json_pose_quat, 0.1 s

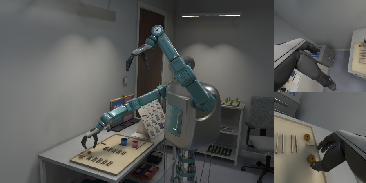R 686 -151 54, 8 0 -100, 100 1 8, 42, tips 15 18 124, 21 76 125, 4 75 125. L 478 184 624, 0 0 -100, -100 0 0, 96, tips 15 12 123, 21 -106 124, 4 -106 125. Base. Camera 950 1435 750, -35 -92 -18, -94 35 4
{"right": {"position": [0.686, -0.151, 0.054], "rotation": [0.029, 0.705, 0.708, 0.028], "gripper": 0.042, "thumb": [0.015, 0.018, 0.124], "index": [0.021, 0.076, 0.125], "middle": [0.004, 0.075, 0.125]}, "left": {"position": [0.478, 0.184, 0.624], "rotation": [0.001, 0.707, -0.707, -0.001], "gripper": 0.096, "thumb": [0.015, 0.012, 0.123], "index": [0.021, -0.106, 0.124], "middle": [0.004, -0.106, 0.125]}, "base": [0.000, 0.000, 0.000]}

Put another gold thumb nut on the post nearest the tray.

{"right": {"position": [0.686, -0.151, 0.051], "thumb": [0.015, 0.019, 0.124], "index": [0.022, 0.075, 0.125], "middle": [0.004, 0.076, 0.125]}}
